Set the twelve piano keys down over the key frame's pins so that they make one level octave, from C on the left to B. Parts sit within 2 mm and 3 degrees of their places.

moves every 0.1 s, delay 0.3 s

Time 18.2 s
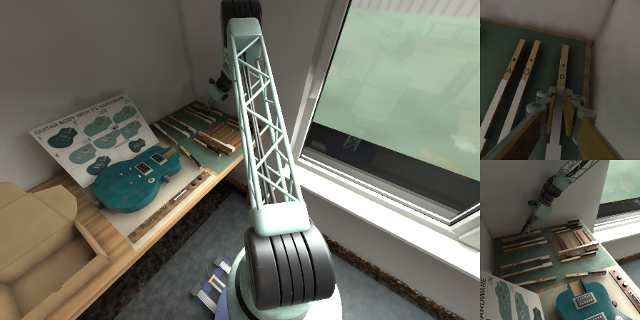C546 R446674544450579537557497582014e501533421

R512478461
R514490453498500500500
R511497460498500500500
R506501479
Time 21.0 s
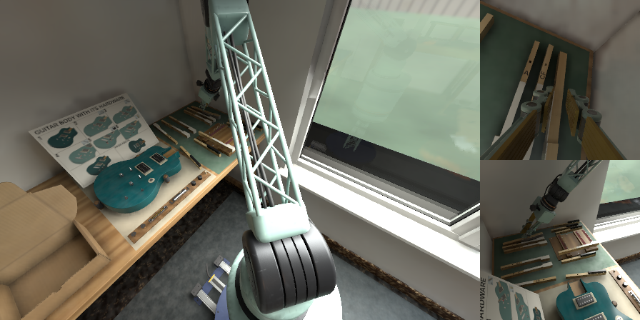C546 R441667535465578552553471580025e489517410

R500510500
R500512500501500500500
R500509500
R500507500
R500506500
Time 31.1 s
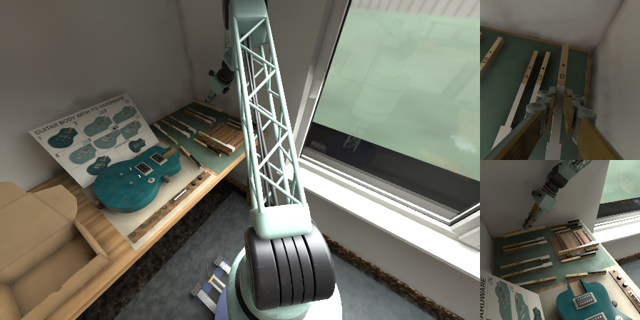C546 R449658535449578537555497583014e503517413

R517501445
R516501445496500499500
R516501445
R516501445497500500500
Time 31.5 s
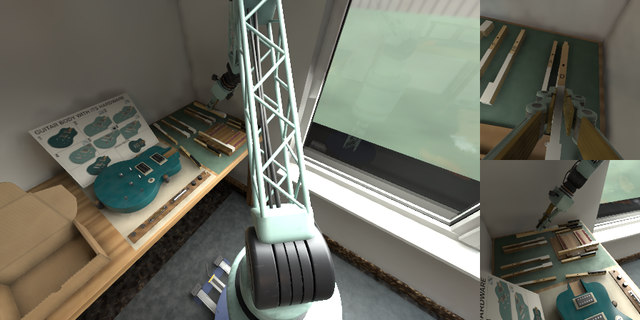C546 R455655515450577539557495582014e507501401

R517502445
R516502446497500500500
R516502448
R514503452497500500500
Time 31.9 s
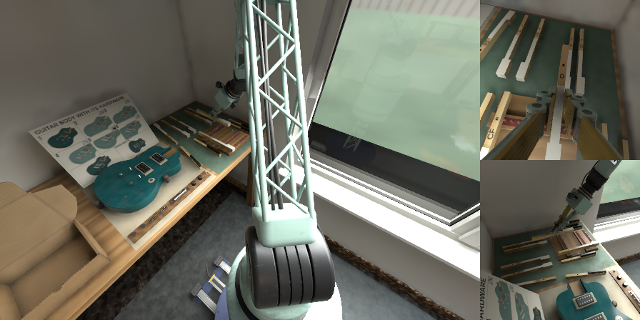C546 R463655489451578540559496580014e510490392

R511504460
R509508469
R507511477
R504511487499500500500
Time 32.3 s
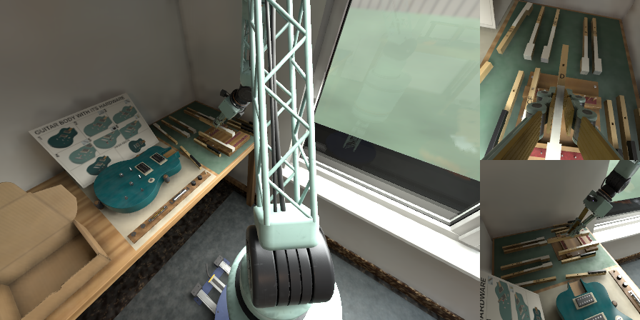C546 R470655467452578540561497579014e514482384

R501509495
R500506498
hold
hold
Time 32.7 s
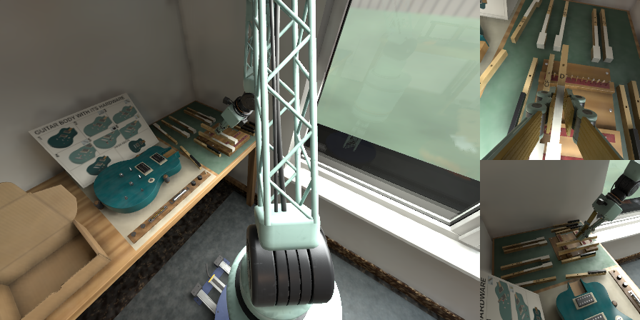C546 R473658457451578539561498579014e516482383

hold
hold
R500500500499500500500
R500501500499500499500
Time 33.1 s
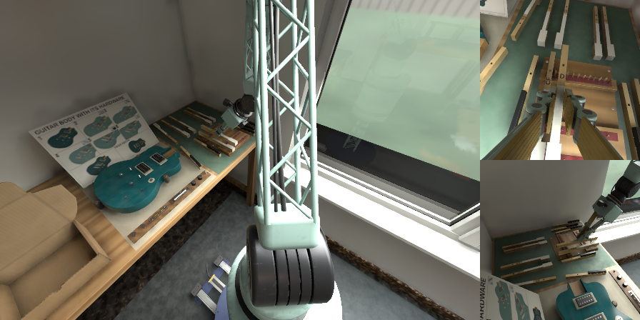C546 R473660456452578539561498579014e516482384

R500502500
R500502500
R500502500
R500503500
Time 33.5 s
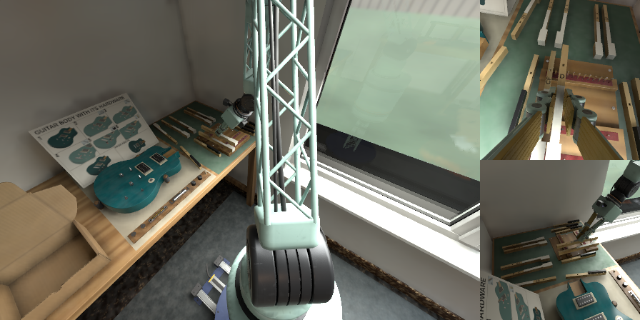C546 R473661456452579538561499579014e516482384

R500504500
R500505500
R500505500
R500505500
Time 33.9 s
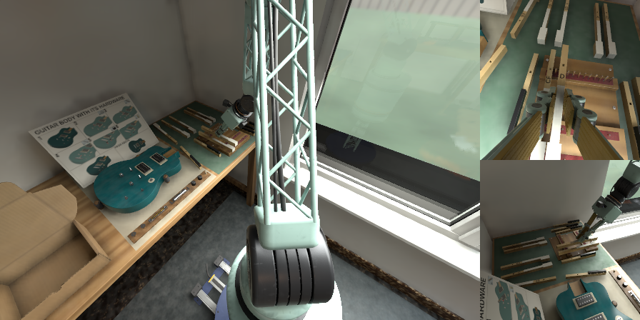C546 R473662456452579538561498579014e515483385

R500505500
R500505500
R500505500
R500505500
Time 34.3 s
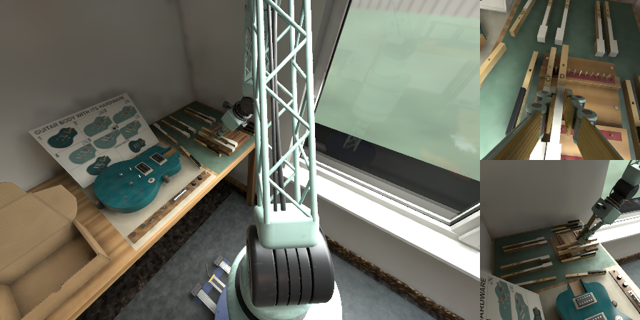C546 R473664456452579538561498579014e515485387

R500505500
R500505500
R500504499
hold
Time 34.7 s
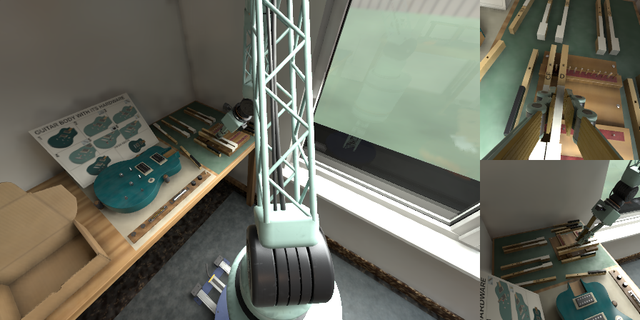C546 R473666456452579538561498579014e515486389

hold
R500500500499500500510
hold
R500499500
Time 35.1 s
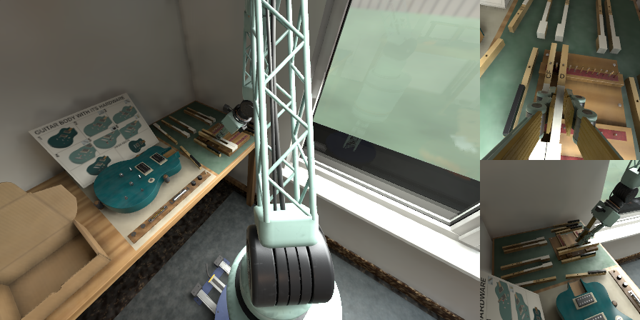C546 R473668456452579538561498579014e515488390

R500493500
R498485501
R489477507
R478475516
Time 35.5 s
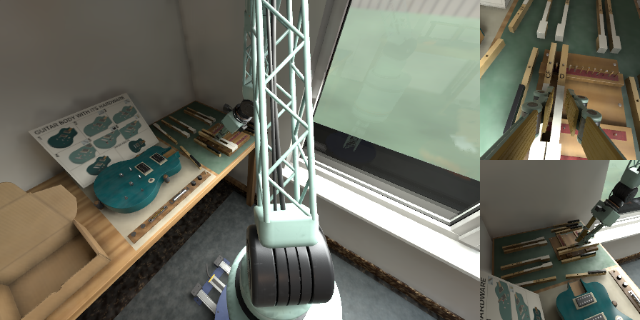C546 R473667456452579538561499579024e515487390

R467482523
R461492527
R458498530500501500500
R458499530
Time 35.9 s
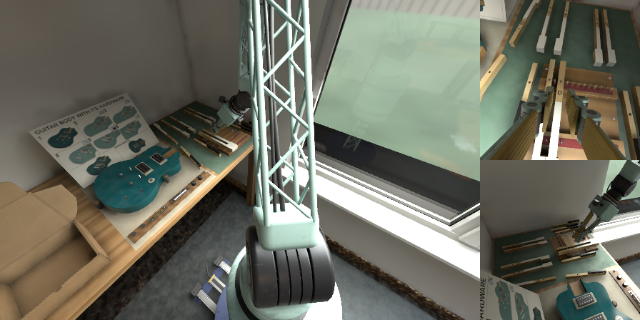C546 R467658460452579538561499579024e512482384

R457499529
R457499530
R457499530
R457499530501501501500
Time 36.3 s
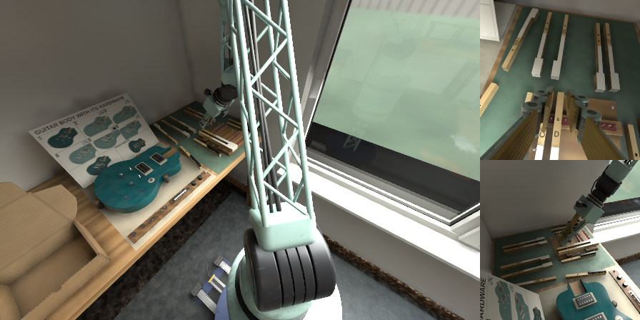C546 R449657473453580537561500579024e501485386

R458499530
R458500530
R459505529502501501500
R461510527
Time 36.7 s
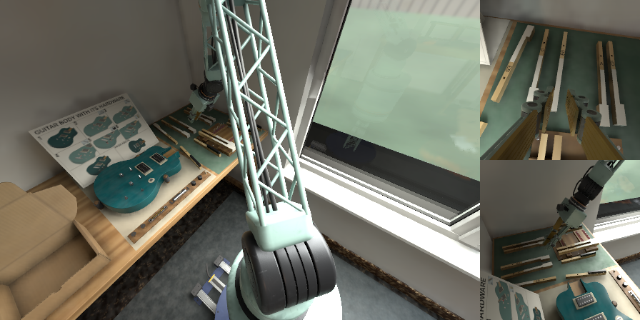C546 R433657484453581536561500579024e490491389

R469515522501501501500
R479519515
R489517508
R496511504
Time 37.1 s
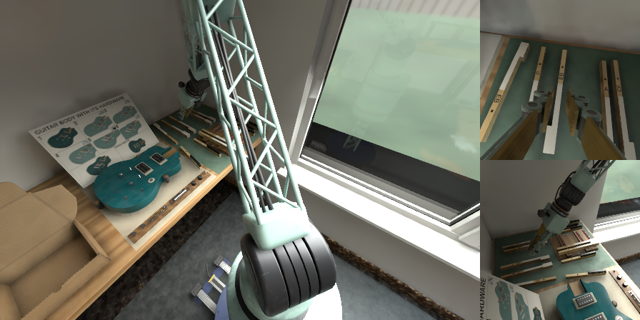C546 R414660497454581536562500579024e479500394

R500505501
hold
hold
R500500500
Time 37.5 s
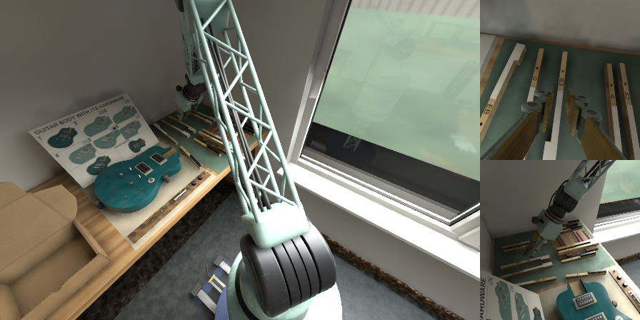C546 R410666501454581537562500578024e475507399

R500501500
R500505500
R500510500
R500512501
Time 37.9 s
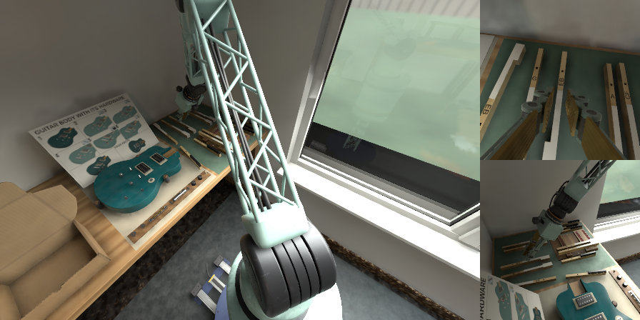C546 R410667501453580537562500578024e475507399

R500512500
R500510500
R500509500
hold
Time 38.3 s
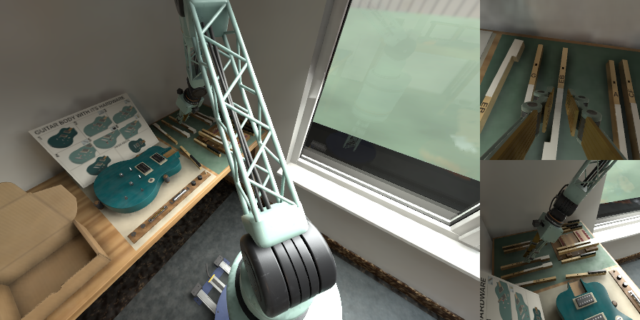C546 R410671501453580537562500578024e474510400

R500501500
hold
R500500500500500500476
hold
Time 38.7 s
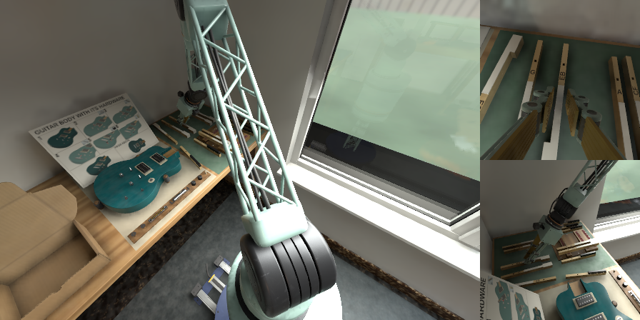C546 R410674501453580537562500578024e474512402

hold
hold
hold
hold
R500493500
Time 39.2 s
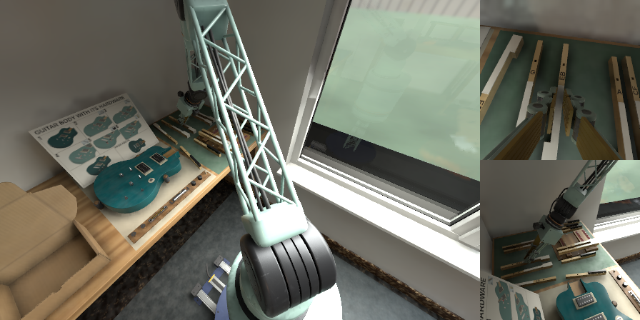C546 R410674501453580537562500578012e474512402

R500484499
R504470497
R510463494500500500500
R523466487
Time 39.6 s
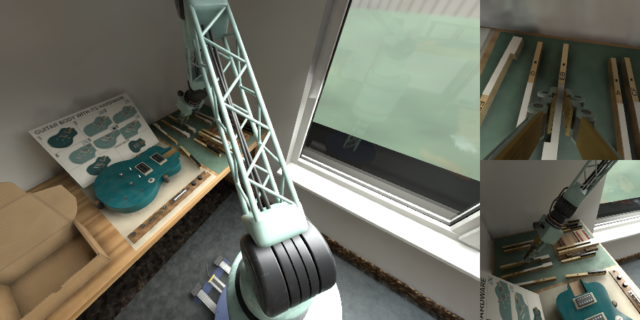C546 R410673501453580538562500578011e474511401

R535476480
R543488476
R545497474
R545502474
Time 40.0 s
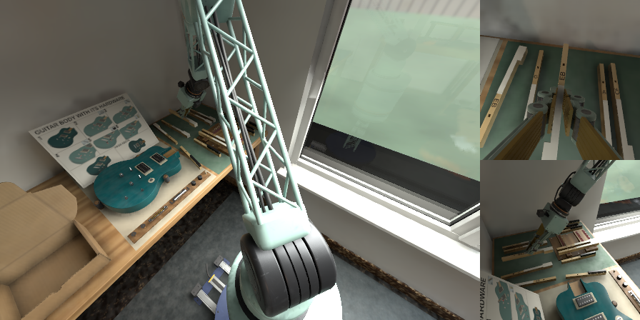C546 R415659498453580538563499578011e479500394

R545503474498498499500
R545501473
R545502473
R545502473
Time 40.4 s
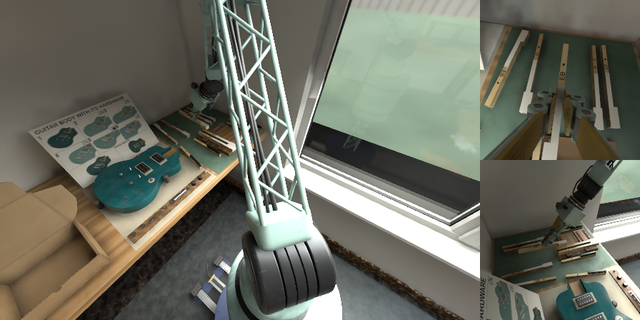C546 R436655486453579539563499578011e490491389

R545503473
R543502475
R541502476
R536504479498499499500
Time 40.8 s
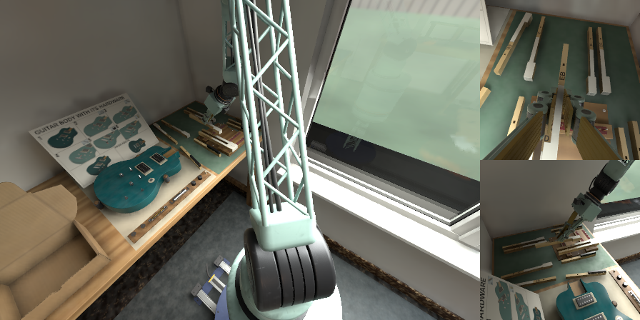C546 R453655476453579539562499578011e502485386

R530506483
R523508487
R517510490
R509510495
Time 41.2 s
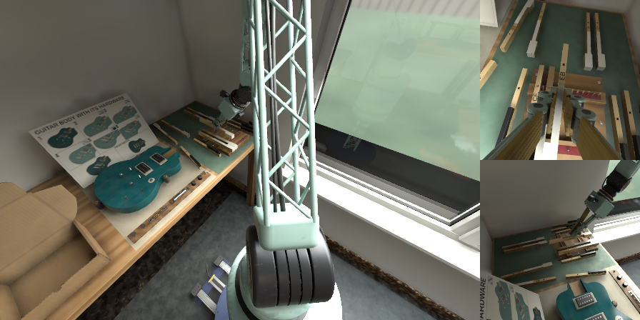C546 R471656465452579538562499579011e513482384

R504508498
R501505499
hold
hold
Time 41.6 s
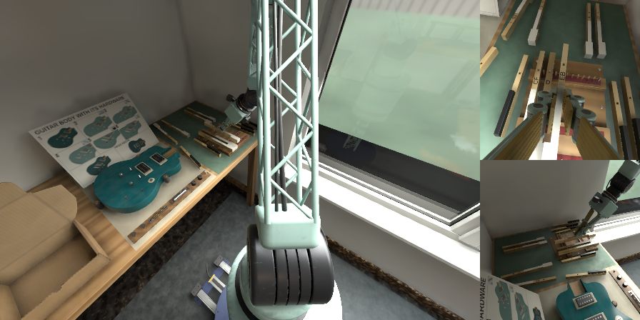C546 R477660462452580537561500579011e518483385

hold
R500501500500499500500
hold
R500502500499499499500
hold
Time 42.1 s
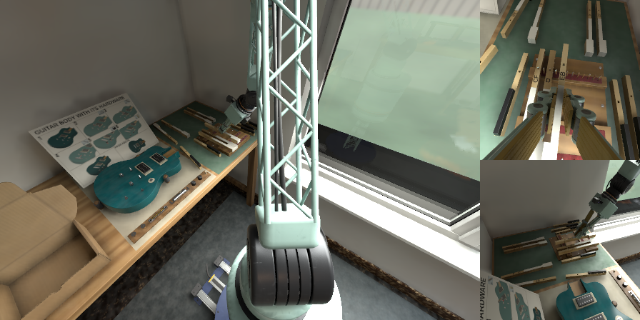C546 R478660462453580537561500579011e518483386

R500502500
R500503500
R500504500
R500504500
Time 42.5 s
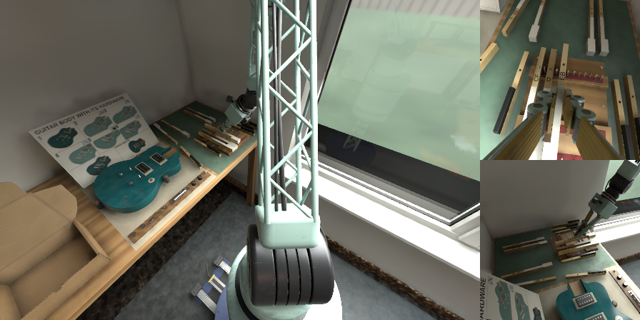C546 R478661462453581535560500580011e518484386

R500504500
R500505500
R500505500
R500505500
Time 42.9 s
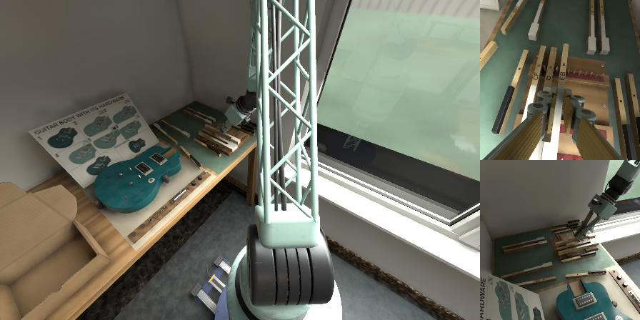C546 R478663462453581535560500580011e518485387

R500505500
R500506500
R500506500
R500505500
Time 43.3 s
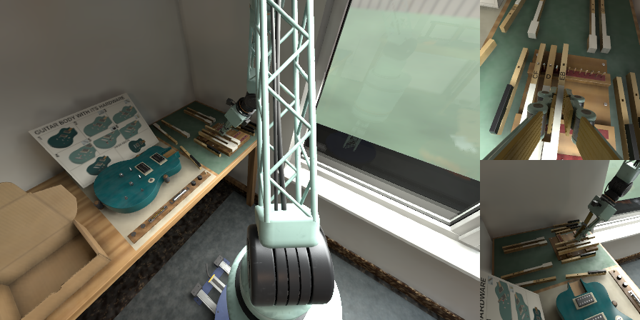C546 R478665462453581536560500580011e518486389

R500503500
hold
hold
R500501500500500500510
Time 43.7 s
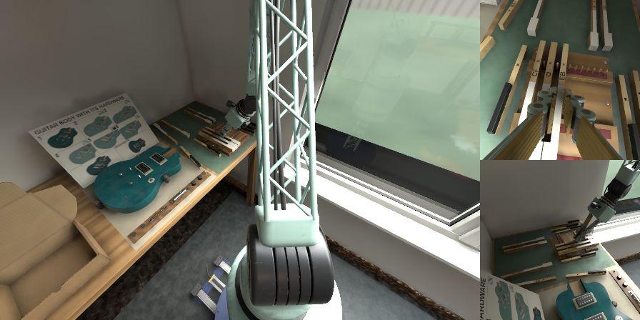C546 R478667462453581535560500580011e518488391

hold
R500496500
R500489500
R496480505
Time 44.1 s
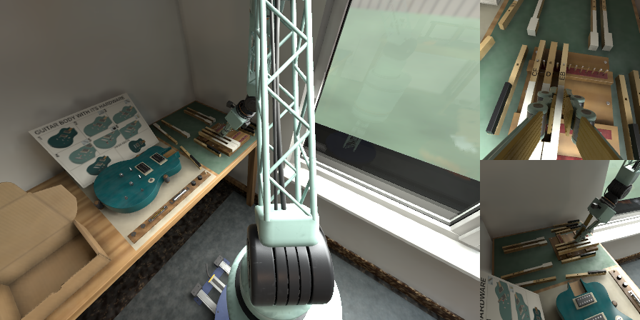C546 R478668462453581536560500580011e518489391

R489475516
R481478529
R476487538
R472496543
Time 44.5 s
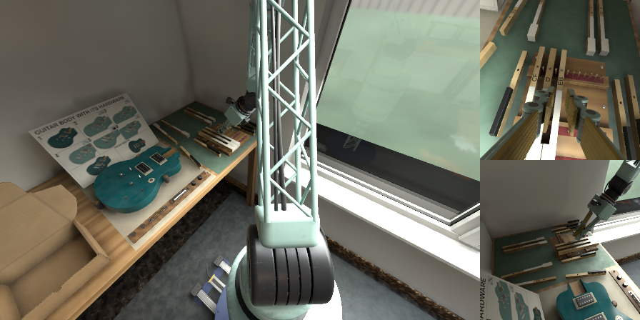C546 R476662463453580536560500580022e518486388

R472499545501501501500
R471499544502501502500
R472499545
R471499545
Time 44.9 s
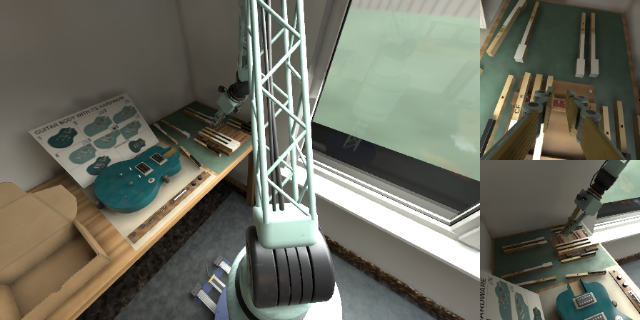C546 R466657480453581534560501580022e512486388

R471499545503501501500
R471499545
R471499544
R472502544503501502500
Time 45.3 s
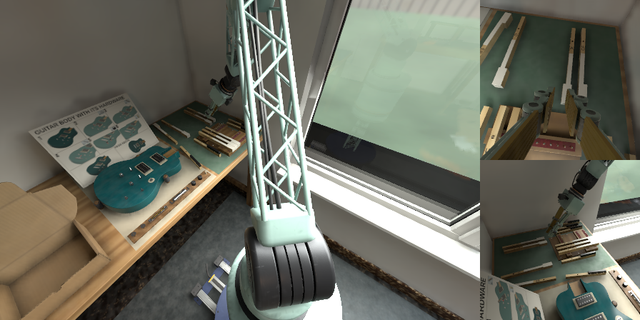C546 R456657497453581534560501580022e505495396

R472507543
R475513537
R482518527
R489519517
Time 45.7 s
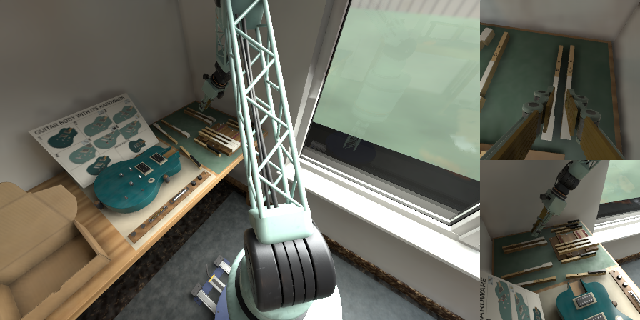C546 R442658518452581535560501580022e498506404

R494516508
R497509502
R500504500502501501500
R500501500
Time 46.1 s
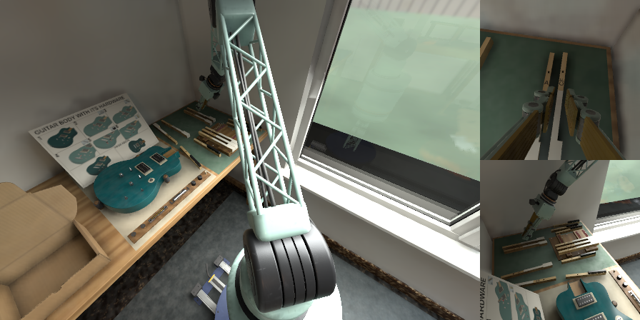C546 R436665528452580535560501580022e494518411

hold
hold
hold
R500504500
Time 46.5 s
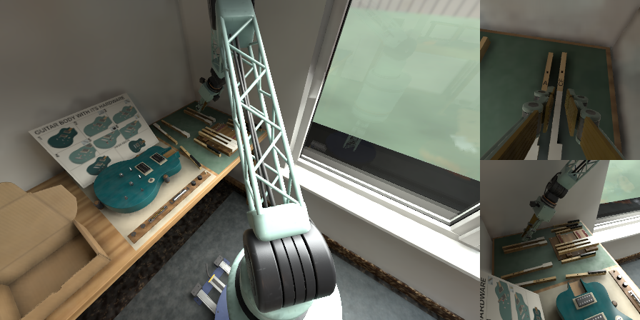C546 R436667529452579537561500579022e493519412

R500509500
R500512500
R500510500
R500508500
R500507500
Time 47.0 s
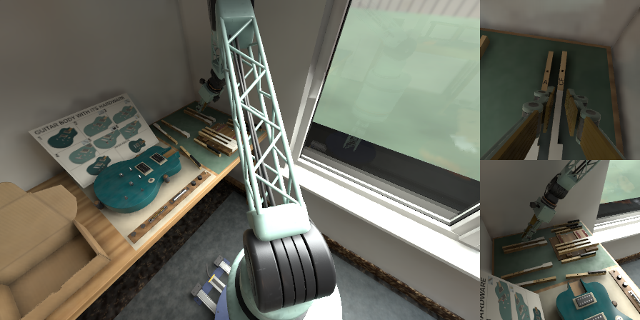C546 R435669529452579537561500579022e493520413

R500505500
hold
hold
R500500500500500500478
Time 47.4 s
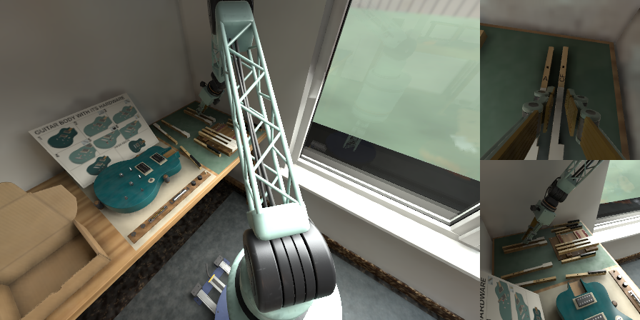C546 R435672529452579537561500579022e493523414

hold
hold
hold
hold
hold
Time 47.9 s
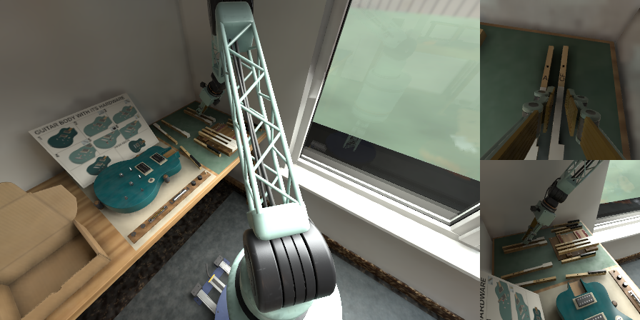C546 R435673529452579537561500579022e493523414

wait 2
R500491500
R501480499
R505466493
R510459485
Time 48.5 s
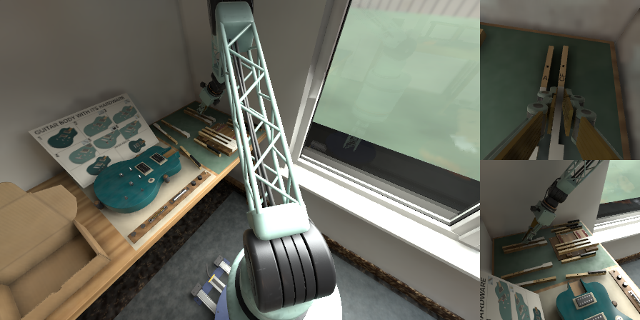C546 R435673529452579537561500579011e493523414

R519466472
R527480461
R531493456
R533499453
